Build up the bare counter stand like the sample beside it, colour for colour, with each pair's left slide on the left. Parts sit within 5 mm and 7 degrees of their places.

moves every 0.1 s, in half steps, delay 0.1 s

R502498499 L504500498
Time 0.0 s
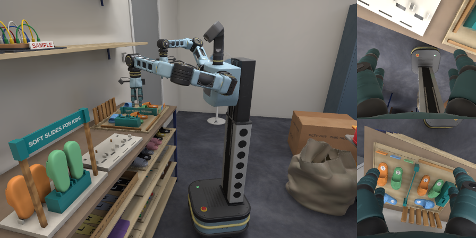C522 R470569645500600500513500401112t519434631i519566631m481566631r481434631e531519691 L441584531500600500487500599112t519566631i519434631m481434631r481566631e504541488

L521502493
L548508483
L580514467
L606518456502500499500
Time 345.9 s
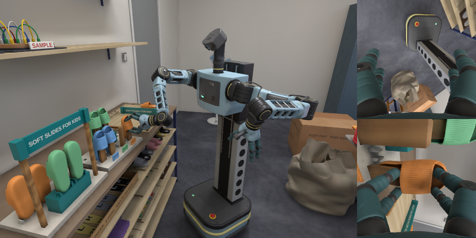C522 R428618528408525530475403504050t518467631i519533631m481533631r481467631e471558572 L570615455492592538446464576112t519566631i519434631m481434631r481566631e638577475

Rt500497500i500503500m500503500r500497500
Rt500494500i500506500m500506500r500494500
Ri500506500m500506500
Rr500496500
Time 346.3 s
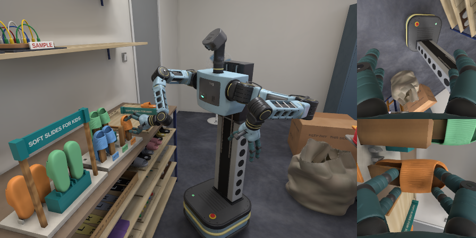C522 R428618528408526530474403504058t518462631i519537631m481537631r481463631e471558572 L570615455492592538446464576112t519566631i519434631m481434631r481566631e638577475

hold
hold
R504498503
R505498502
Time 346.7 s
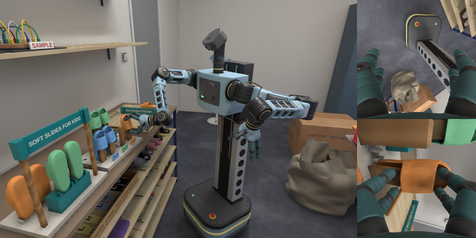C522 R428618528408526530474403504063t518460631i519540631m481540631r481460631e471558572 L570615455492592538446464576112t519566631i519434631m481434631r481566631e638577475

hold
R505498502t500498500i500502500m500502500r500498500
R507498501
R513498499i500502500m500502500
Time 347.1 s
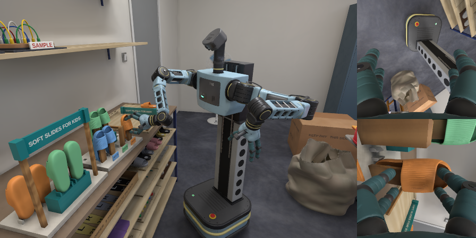C522 R429618528408526530474403504064t518460631i519540631m481540631r481460631e471557572 L570615455492592538446464576112t519566631i519434631m481434631r481566631e638577475

R528498494
R546492488498500501500
R559470491490502499500
R562442500480506497500
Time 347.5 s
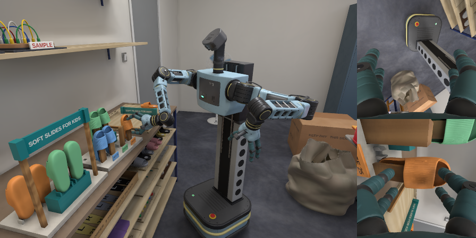C522 R434618527408526530474403505067t518458631i519541631m481541631r481459631e473557570 L570615455492592538446464576112t519566631i519434631m481434631r481566631e638577475

R550414529459512493500e496418539
R536398565444520490500e495382574
R518400600433526486500e495364608
R508412623429532487500e486384640
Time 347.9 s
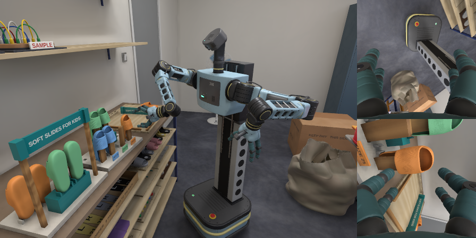C522 R441606530411534529472407524067t518458631i519542631m481541631r481458631e472546576 L570615455492592538446464576112t519566631i519434631m481434631r481566631e638577475

R500428637430538484500
R495440644430542484500
R490452647433544482500
R487460651436546483500
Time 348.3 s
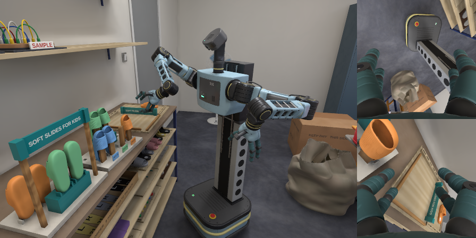C522 R442593553421555526474431567067t518458631i519542631m481542631r481458631e467529610 L570615455492592539446464576112t519566631i519434631m481434631r481566631e638577475

R485468652438548484500
R485474652443550483500
R484480653445552482500
R482486654448554481500
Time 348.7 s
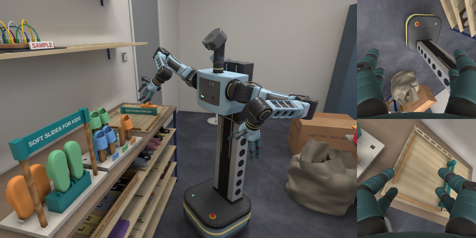C522 R439588578434571523490461592067t518458631i519542631m481542631r481458631e468537644 L570615455492592538446464576112t519566631i519434631m481434631r481566631e638577475

R480492655450556480500
R480496655453558480500
R480500655457560480500
R479504653461562478500
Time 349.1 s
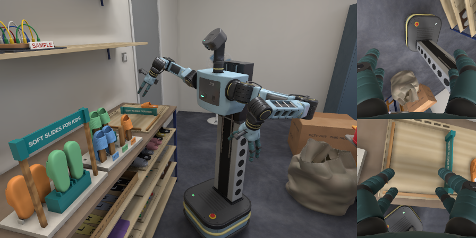C522 R437586599447583518513486598067t518458631i519542631m481542631r481458631e475554664 L570615456492592538446464576112t519566631i519434631m481434631r481566631e638577475

R480508650464562476500e564602554 Le502500499
R479512649467562477500e565568544
R478516651471564477500e568538540
R477516654473566476500e561518533
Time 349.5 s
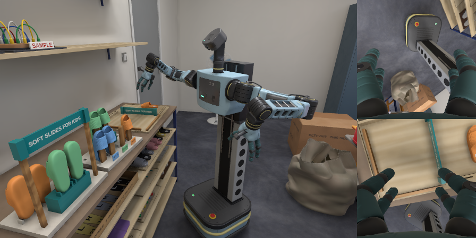C522 R433588626467594512548505587067t518458631i519542631m481542631r481458631e488574676 L570615456492592538446464576112t519566631i519434631m481434631r481566631e638577475

R478522656477568474500e550504525
R477526654479568475500e540498519
R478534651483568473500e522490511
R476538648485568472500e507484505
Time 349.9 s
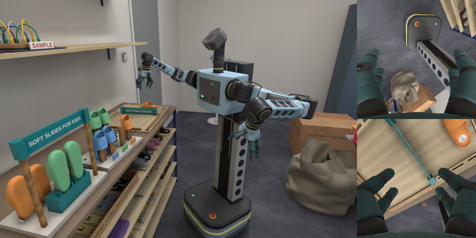C522 R429591648483598508575507566067t518458631i519542631m481542631r481458631e494575679 L570615456492592538446464576112t519566631i519434631m481434631r481566631e638577475

R477548645488570470500
R476556643491570471500
R477570636495570471500
R479582628499568469500
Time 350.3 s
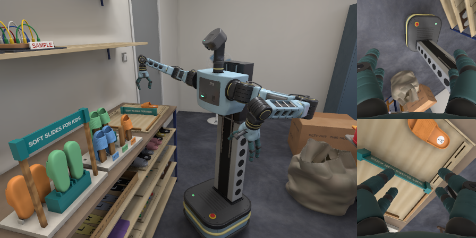C522 R425599675505600501596495527067t518458631i519542631m481542631r481458631e492572678 L570615456492592538446464576112t519566631i519434631m481434631r481566631e638577475

R484600607502564470500
R488614586505558472500
R492610557506542478500
R498594533507526487500
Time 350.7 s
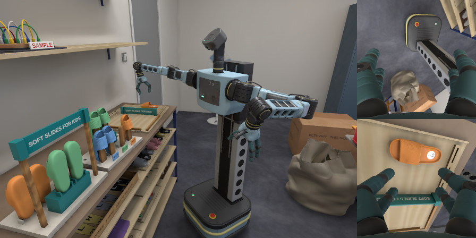C522 R422616691523597495597477493067t518458631i519542631m481542631r481458631e481570672 L570615456492592538446464576112t519566631i519434631m481434631r481566631e638577475

R501562515
hold
R504510503
hold
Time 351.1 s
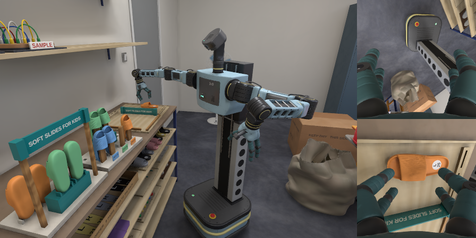C522 R422626694526596495595473485067t518458631i519542631m481542631r481458631e479571670 L570615456492592538446464576112t519566631i519434631m481434631r481566631e638577475

hold
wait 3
R501498497
hold
hold
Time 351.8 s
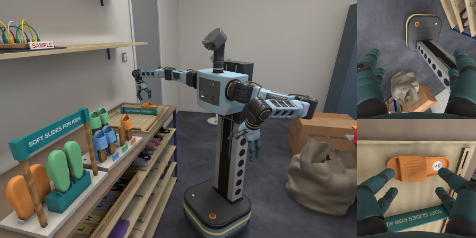C522 R422626694526597495595474484067t518458631i519542631m481542631r481458631e479571671 L570615456492592538446464576112t519566631i519434631m481434631r481566631e638577475

hold
hold
R507514501500502500500
R512530500501504502500
R510542501
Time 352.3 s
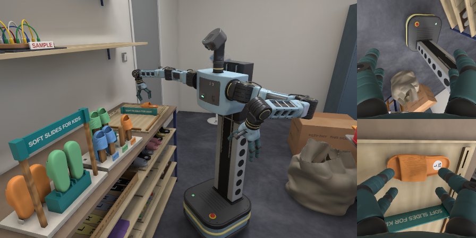C522 R422627694526597495595474484067t518458631i519542631m481542631r481458631e480571671 L570615456492592538446464576112t519566631i519434631m481434631r481566631e638577475

R507544501
R504540500
R503532501
R503520501
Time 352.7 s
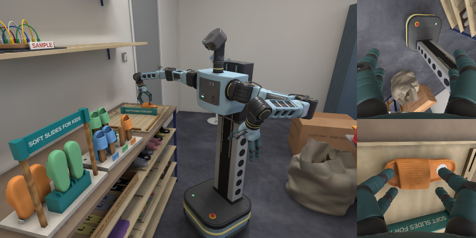C522 R423635694525597495595474483067t518458631i519542631m481542631r481458631e481572671 L570615456492592538446464576112t519566631i519434631m481434631r481566631e638577475

hold
hold
Rt500507500i500494500m500494500r500506500
R500502500t500513500i500488500m500488500r500512500
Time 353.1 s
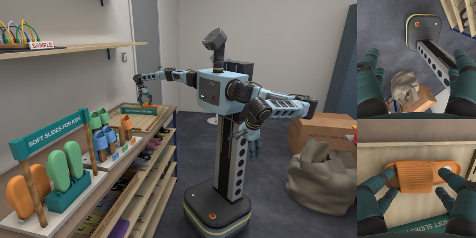C522 R423636694525597495595475483067t518458631i519542631m481542631r481458631e481572672 L570615456492592538446464576112t519566631i519434631m481434631r481566631e638577475

Ri500488500m500488500r500512500
Rt500512500i500488500m500488500r500512500
Rt500501500i500498500m500498500r500501500
Rt500502499i500495499m500496499r500503499
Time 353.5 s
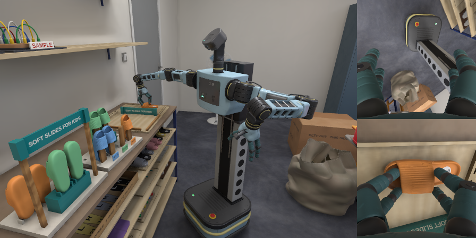C522 R423637694525597495595475483051t518467631i519535632m481535631r481467631e480572671 L570615456492592538446464576112t519566631i519434631m481434631r481566631e638577475

R503496501t500502499
R503480501
R503462501i500496500
R502438499
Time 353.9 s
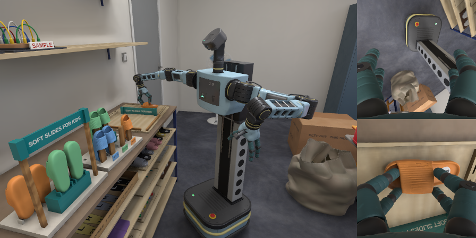C522 R423635694525597495595475483051t518467631i519534631m481534631r481466631e481572671 L570615456492592538446464576112t519566631i519434631m481434631r481566631e638577475

R504422498
R503400494500500504500
R502384487503500510500
R502374471505502518500
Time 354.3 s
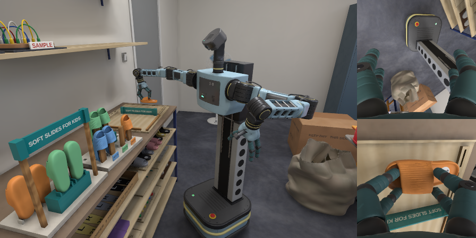C522 R423619693523597496596477483050t518467631i519534631m481534631r481467631e483570673 L570615456492592538446464576112t519566631i519434631m481434631r481566631e638577475

R504372454509502525500e542500527
R507376434510504531500
R508384418512504534500
R506396403511504537500
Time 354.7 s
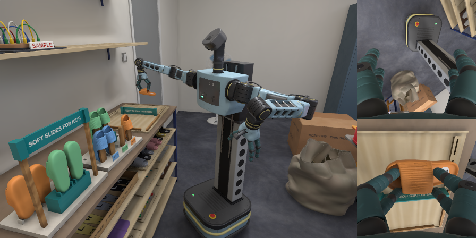C522 R423601686509600500598491481050t518467631i519533631m481534631r481467631e489570677 L570615456492592538446464576112t519566631i519434631m481434631r481566631e638577474

R505406392512504539500e531492515 Le500502500
R503418382511502542500e526486511
R504426375511502542500e517486506
R506436369510502543500
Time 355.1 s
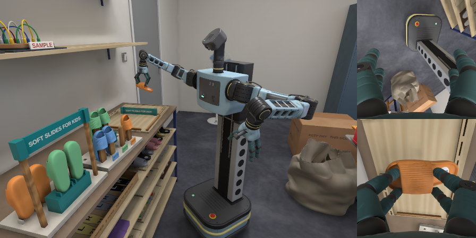C522 R422585666483598510596519479050t518467631i519533631m481534631r481467630e495569680 L570615456492592538446464576112t519566631i519434631m481434631r481566631e638577475

R505444367510502543500
R503450364510502543500
R502456362509502541500
R503462359509502541500
